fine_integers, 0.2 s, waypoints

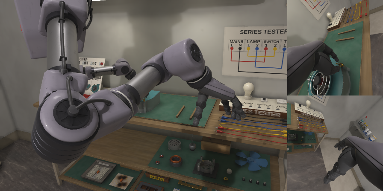R 380 -360 334, 0 0 -100, 100 0 0, 96, tips 15 -12 123, 26 105 124, 5 106 125, -16 106 122, -40 102 103. L 404 372 129, -1 -1 -100, -100 9 1, 5, tips 14 -32 124, 22 -61 125, 5 -44 74, -11 -40 66, -27 -38 59. Base. Camera 12 -866 667, 28 88 -38, 94 -33 -8
37980,-35961,33417,-22193,-22226,34,9600,1503,-1211,12305,2592,10548,12442,500,10637,12531,-1611,10624,12172,-3973,10205,10317,40442,37192,12892,21175,-23097,-1,479,1440,-3223,12418,2164,-6051,12521,500,-4354,7391,-1131,-4013,6591,-2704,-3758,5941,0,0,0

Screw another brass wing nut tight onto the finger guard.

37990,-36024,33456,-22198,-22233,35,9600,1499,-1201,12307,2592,10539,12445,500,10631,12533,-1610,10615,12175,-3972,10200,10320,40343,37062,12903,26582,-16730,-32,488,1540,-3251,12423,2156,-6058,12520,500,-4355,7400,-1137,-4012,6599,-2708,-3757,5993,-2,-2,0
